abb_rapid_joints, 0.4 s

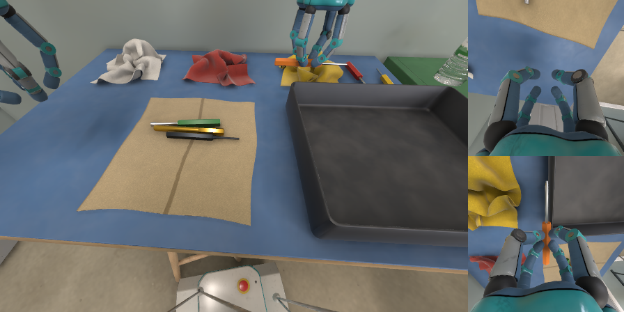R joints 76 48 -80 86 93 -81 -70, 487 -208 99, -11 2 -99, -54 84 8, 12, tips 0 -11 121, 14 0 123, 0 14 123, -13 0 122. L joints 74 60 -77 115 -95 80 -65, 409 226 123, 0 0 -100, -70 -72 0, 29, tips 0 21 123, 21 0 123, 0 -21 123, -21 0 123. Torso joints 466. Base. Head -9 52. Camera 151 -11 252, 61 -9 -79, -15 -99 0
T_ROB_R: MoveAbsJ [76.5,47.6,-79.8,86.4,93.2,-80.7,-70.2], vmax, fine, tool0;
T_ROB_R: g_MoveTo 11.8;
T_ROB_R: Set_thumb [0.0,-11.3,121.3];
T_ROB_R: Set_index [14.2,0.0,122.6];
T_ROB_R: Set_middle [0.0,13.8,122.5];
T_ROB_R: Set_ring [-13.0,0.0,122.2];
T_ROB_L: MoveAbsJ [73.7,60.4,-76.9,114.7,-94.9,80.0,-64.5], vmax, fine, tool0;
T_ROB_L: g_MoveTo 28.8;
T_ROB_L: Set_thumb [0.0,21.2,122.9];
T_ROB_L: Set_index [21.4,0.0,123.3];
T_ROB_L: Set_middle [0.0,-21.0,123.4];
T_ROB_L: Set_ring [-21.2,0.0,123.1];
Set_torso [465.8];
Set_base [0.0,0.0,0.0];
Set_head [-8.6,51.7];

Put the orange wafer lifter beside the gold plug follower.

T_ROB_R: MoveAbsJ [79.2,39.3,-81.5,89.3,90.9,-79.3,-58.0], vmax, fine, tool0;
T_ROB_R: g_MoveTo 0.4;
T_ROB_R: Set_thumb [0.0,6.3,109.7];
T_ROB_R: Set_index [-14.2,1.0,102.1];
T_ROB_R: Set_middle [0.0,-15.7,100.7];
T_ROB_R: Set_ring [14.2,1.0,101.8];
T_ROB_L: MoveAbsJ [73.6,60.4,-76.9,114.7,-94.9,80.0,-64.5], vmax, fine, tool0;
T_ROB_L: g_MoveTo 28.5;
T_ROB_L: Set_thumb [0.0,21.4,122.9];
T_ROB_L: Set_index [21.5,0.0,123.3];
T_ROB_L: Set_middle [0.0,-20.9,123.5];
T_ROB_L: Set_ring [-21.3,0.0,123.0];
Set_base [0.1,0.0,0.0];
